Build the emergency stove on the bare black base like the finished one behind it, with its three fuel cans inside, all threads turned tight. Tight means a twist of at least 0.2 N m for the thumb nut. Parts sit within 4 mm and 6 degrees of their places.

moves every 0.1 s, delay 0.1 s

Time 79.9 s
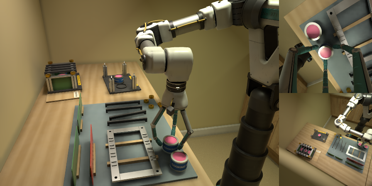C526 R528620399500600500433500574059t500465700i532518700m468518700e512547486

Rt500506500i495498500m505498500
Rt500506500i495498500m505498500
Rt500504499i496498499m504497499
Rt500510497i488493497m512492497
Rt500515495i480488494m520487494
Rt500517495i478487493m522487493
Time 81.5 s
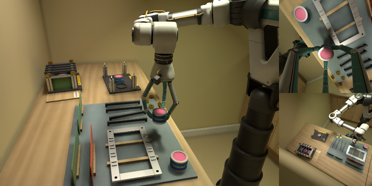C526 R517604426500600499435501576048t500472699i527516699m473516699e517535518

R470495579501504500500
R470495579501504500500
R470495579501503500500e544484564
R469495578501503501500e545484557
R469495579501504501500e544483549
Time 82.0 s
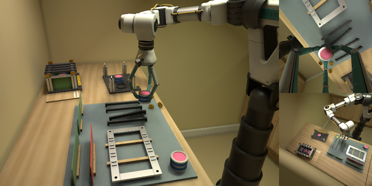C526 R504602459500600499439501579048t500472699i527516699m473516699e533530546

R469495579501504500500
R469495579501504500500
R469495579501503500500
R470496579500503501500
R470498579500504501500
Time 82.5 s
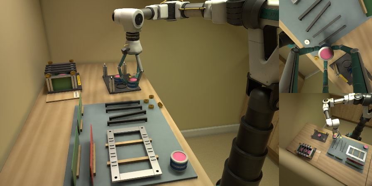C526 R492601489500600500442500582048t500472699i527516699m473516699e547525558

R470503578
R470509577501503500500
R473520569
R478530557
R486535539
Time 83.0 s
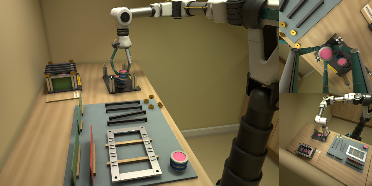C526 R478605524501600499446501584048t500472699i527516699m473516699e557524565

R493532522t500515496i478488493m523487492
R497523509
hold
Rm522487493
hold
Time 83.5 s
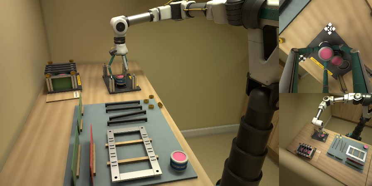C526 R475616532501600500446500584048t500472699i527516699m473516699e556526565

hold
R502498499
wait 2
R502499498
R502500497
R502501497
R502502497
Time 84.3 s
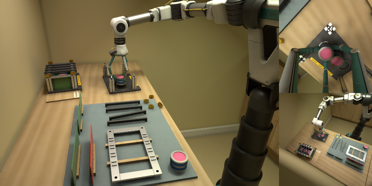C526 R475617532500600500446500584048t500472699i527516699m473516699e556526565

R502504498
R502505499
R502505499
R502504499
R502504499i477489493
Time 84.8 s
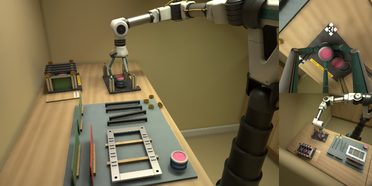C526 R475619531500600500446500584048t500472699i527516699m473516699e556526564

R501505499
R501505499t500507498i488494497m511493497
Rt500499500i500499500m501500500
Ri501500500m500501500
Rt500499500i502501500m499501500
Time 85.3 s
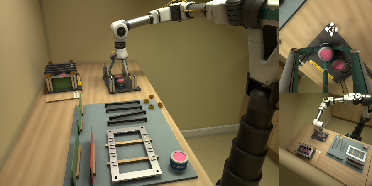C526 R475621531500600500446500584049t500471699i527516699m472516699e556527564

Rt500498500i502501500m499501500
Rt500497500i502501500m498501500
Rt500492500i505502500m495503500
Ri504502500m496502500
Rm498501500
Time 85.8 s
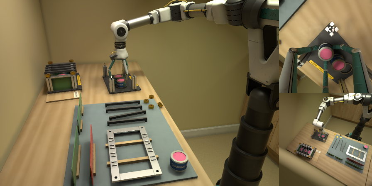C526 R475621531500600500446500584063t500463699i533519699m467520699e556527564

hold
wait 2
R501488499
R502477498t500498500i502501500m498500500
R504461493
R508451484500501500500
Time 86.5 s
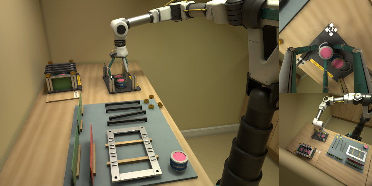C526 R475617531500600500446500584066t500461699i534520699m466520699e556526564

R514449467499502500500e501488502
R519453450500503500500
R524463436500504500500
R528473428500506500500
R530484425500507500500
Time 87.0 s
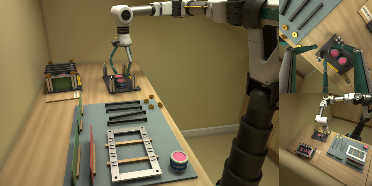C526 R482598511499600500450500587067t500460699i535520699m465520699e554522564

R531491423500508499500
R530497422500509499500
R530501422499509499500
R531503422499510500500e465509469
R531504422499510500500e463510464
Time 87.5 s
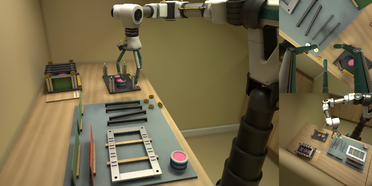C526 R494597479500600500461500592067t500460699i535520699m465520699e541526554

R531505422500509500500e461510459
R530505422500509500500
R530506422500509500500
R531506423499510500500
R532506422499509500500
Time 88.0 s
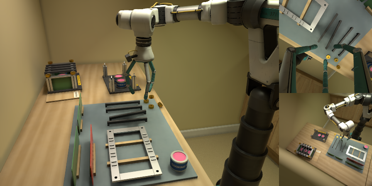C526 R505599450500600501473499596067t500460699i535520699m465520699e527530538

R531505422499509500500
R531505422499509500500e473512430
R530505422500510500500e477510427
R530505423500509500500e482509425
R531506423500509500500
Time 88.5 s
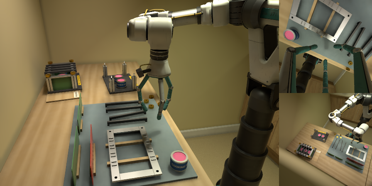C526 R517602417500600500486500599067t500460699i535520699m465520699e513536508

R531506423499507500500
R531506424499506501500
R527509431499504501500
R523513442
R516517461
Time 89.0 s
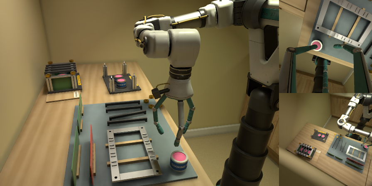C526 R530606384500600501496499600067t500460699i535520699m465520699e511540470

R510518478
R505513491
hold
hold
hold
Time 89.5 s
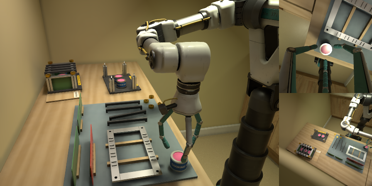C526 R532611379500600500496500600067t500460699i535520699m465520699e512543465

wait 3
R501505499
R501512500
R501520500
R501524500500501500500t500502500i498499500m502499500
R501522500t500504500i496497500m504498500
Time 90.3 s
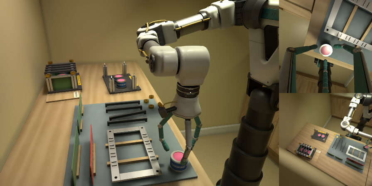C526 R532616379500600500496500600067t500460699i535520699m465520699e513545466

R501517500m504498500
R501509499t500504500i496498500m504498500
R502504499t500504500i496498500m504498500
Rt500504500i496498500m504498500
Rt500504500i496498500m504498500
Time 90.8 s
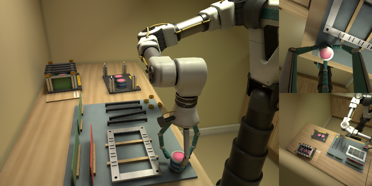C526 R532621379500600500497500600056t500466699i530517699m470517699e514547466

Rt500504500i496498500m504498500
Rt500504500i501500500m500501500
Rt500504499i493496498m507496498
Rt500510498i484491496m516491496
R501494501t500515496i477487493m523486493
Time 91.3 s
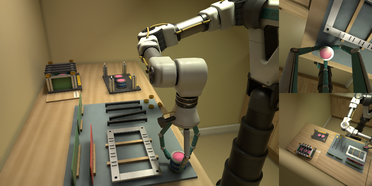C526 R532621379500600500496500600050t500470699i528516699m473516699e514548466

R500485502m521487494
R497472510m521488494
R492461523t500515496
R485458541500501500500
R480463558500502500500
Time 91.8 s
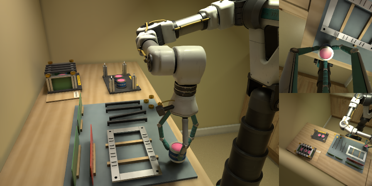C526 R530613383500600499497501600048t500470699i527516699m473515699e512544469

R476472570501504500500
R474481577501505500500
R473487579501506500500
R473492580501507500500
R473494579501508500500
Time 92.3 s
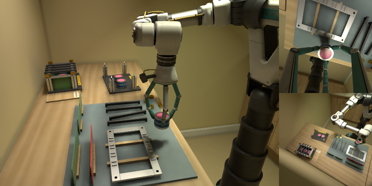C526 R518603417499600499504501600048t500470699i527516699m473515699e513537505

R473495579501508499500
R472495579501508500500
R472495579501508500500
R473495579500508500500
R473495580501508500500
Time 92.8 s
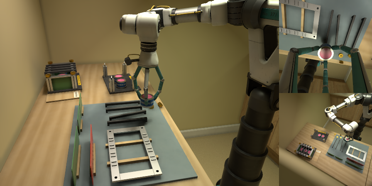C526 R507601447500600499514501599048t500470699i527516699m473515699e523533531

R472495580501508500500
R472495580501508500500
R473495579501508500500
R472495580501508501500
R472494580501508501500
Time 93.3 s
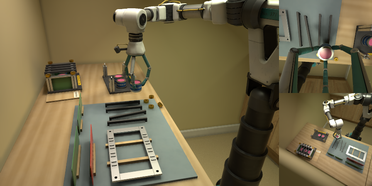C526 R495600480500600500526500597048t500470698i527516699m473515699e541528554

R472494580501508501500
R473494579500508500500
R473495579500508500500
R473495580500508500500
R472495580501507501500
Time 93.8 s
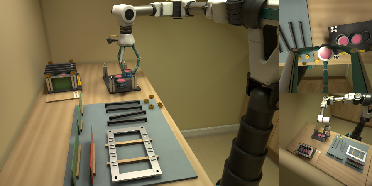C526 R482598517501600499538500593048t500470698i527516699m473515699e557523565

R472496580501507501500
R472499580501506501500
R473506577501505501500e497499499
R474516574501504501500
R479526563
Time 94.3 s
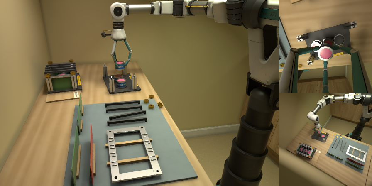C526 R471599547500600499545500589048t500470698i527516699m473515699e559522566

R485537547
R492540529
R496535513
R500523504
R501511500
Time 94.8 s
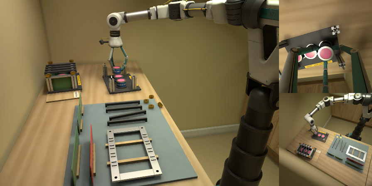C526 R465615564500600500546500589048t500470698i527516699m473515699e554526564

hold
hold
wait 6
R502498498
hold
hold
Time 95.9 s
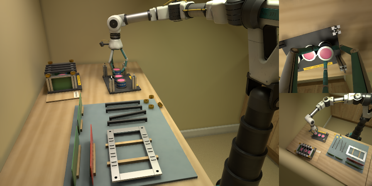C526 R465616564500600500546500589048t500470698i527516699m473515699e555526564

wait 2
R501499498
R500500498
R500501498
R501503498
R502504499
R502504499
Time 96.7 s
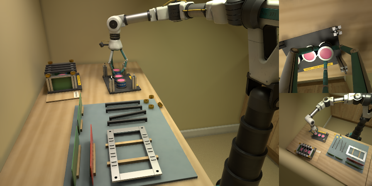C526 R465618563500600500546500589048t500470698i527516699m473515699e554527563

R501504499
R501504499
R501504499
R502504499t500511498i484491496m516491496
R502503499t500504499i495497499m506497499
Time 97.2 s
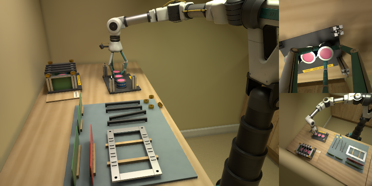C526 R465620563500600500546500589048t500470698i527516699m473515699e554528563

Rt500499500i501500500m499500500
Rt500499500i501501500m499500500
Rt500498500i501501500m498501500
Rt500498500i502501500m498501500
Rt500494500i505502500m495503500
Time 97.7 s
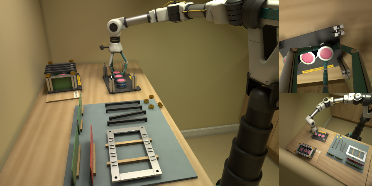C526 R465621563500600500546500589053t500468699i529517699m471517699e554528563

Ri504502500
Rt500496501
hold
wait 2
R501488499
R501477498t500503500i498499500m502499500
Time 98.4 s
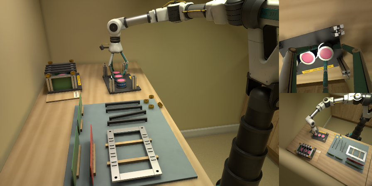C526 R465621563500600500546500589063t500462700i533519699m467519699e554528563

R501461492500501500500t500509500i493496500m507496500
R502451482t500512500i490494500m510494500
R502447465500502500500t500512500i490494500m510494500
R501450447500504500500t500513500i490494500m510494500
R500459433500506499500t500505500i491495500m510494500
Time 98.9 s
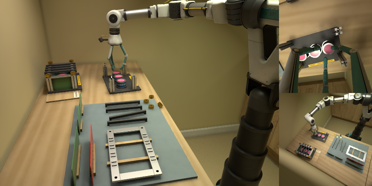C526 R465605556499600500548500588038t500476700i522513699m477513699e555524564

R500469424500509499500t500506500i496498500m504497500
R500479419500511499500i496498500m504498500e478500485
R501486418500513500500t500506498i495497498m505498498
R501492417499514500500t500501500i499499500m502499500
R501496416499514500500i500500501
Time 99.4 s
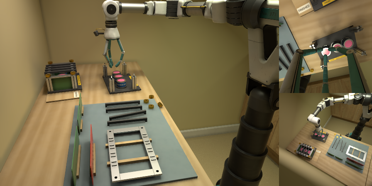C526 R464595528500600501558500581020t500484699i514508699m486508699e548523560

R500499415499514500500
R500500415500515500500
R501501416500515500500
R501501416500515500500e465507460
R501501416499515500500e465506456
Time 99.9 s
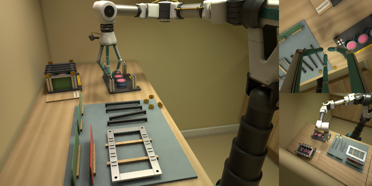C526 R464595490500600500575500566020t500484700i514508700m486508699e531527544

R501501416499515500500e466505453
R501501416500514500500
R501501417500514500500
R501501416500514500500
R500501417500515500500
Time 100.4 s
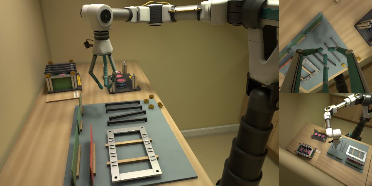C526 R463596455500600500587499549020t500484700i514508700m486508699e517529522

R501501416500515501500
R501501416499515501500
R501501416499514501500
R501501417499513501500
R501502417500511500500
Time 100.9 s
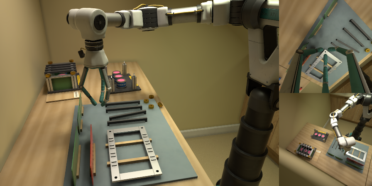C526 R462597420501600500596500529020t500484700i514508700m486508699e509530492

R501502418500509501500
R501506426
R501509437500503501500
R501514458
R501516476
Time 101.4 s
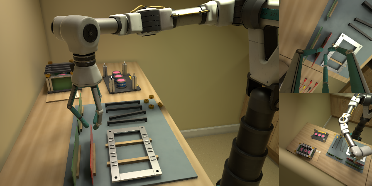C526 R462599389501600500598499519020t500484700i514508700m486508699e510529463

R501512490
R501506497
hold
hold
hold
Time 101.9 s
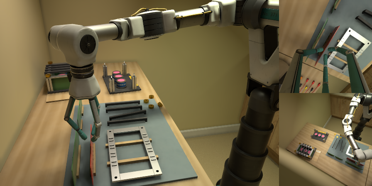C526 R462603386500600500598500519020t500484700i514508700m486508699e511531461

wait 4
R502499500
hold
hold
hold
R502506500
R502513500
R502521500500501500500
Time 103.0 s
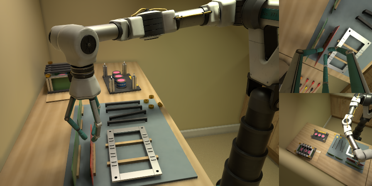C526 R462604386500600500598500519020t500484700i514508700m486508699e511531461

R502524500t500503500i497498500m502499500
R502522499t500505500i495497500m504498500
R502517499t500506500i495497500m504498500
R502510499t500506500i495497500m504498500
Rt500506500i495497500m504497500
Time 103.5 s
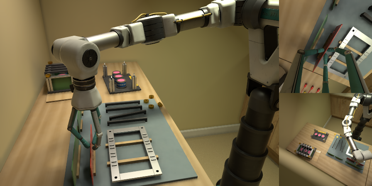C526 R462613386500600500598500519011t500489700i510506700m489506699e512535460

R501500500500500501500t500506500i495497500m504497500
Rt500500499i499499499m504497500
Rt500500499m505497500
Rm505496499
Rt500507498i493495497m506496497
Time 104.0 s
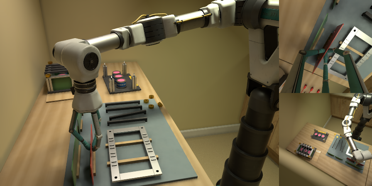C526 R462614386500600500598500519003t500491700i506504700m494504700e512536461

Rt500515495i483490493m514491492
R502493500t500522491i474485487m523486487
R502483500t500522491i475484487m524485487
R502469506i475485487
R504456516
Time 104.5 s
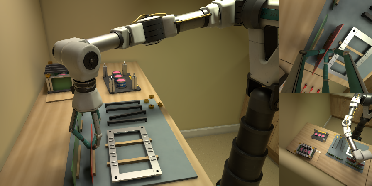C526 R462613386500600500598500518000t500494699i504503699m496503699e511535461

R507452533
R509454552500499500500
R511464568
R512473578500499499500
R513482581500499499500
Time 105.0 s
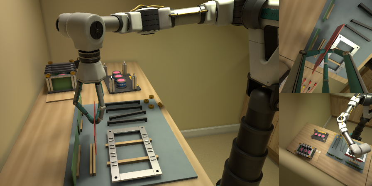C526 R464596401499600500598501519000t500494699i504504699m496503699e508529480

R514487583500498499500
R514490582
R514491583501498499500
R514492582501498499500
R514492582501498499500
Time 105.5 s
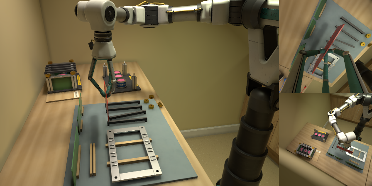C526 R470590439499600499598501522000t500494699i504504699m496503699e516528519

R514492582501498500500
R514492583501498500500
R514492583
R513492583500498499500
R513492582500498499500
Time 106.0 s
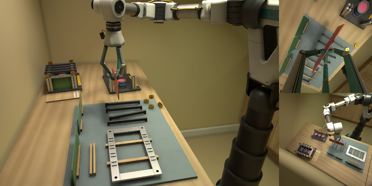C526 R475587474499600500597501524000t500494699i504504699m496503699e533525546

R513492582
R514491582501498500500
R514491583501498500500
R514492583501498500500
R513492583501498500500
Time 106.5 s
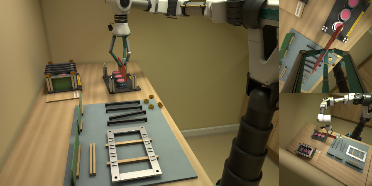C526 R480585505500600499596501527000t500494699i504504699m496503699e550522561

R513493582
R513495582
R513503576
R511512565501499500500
R509520547
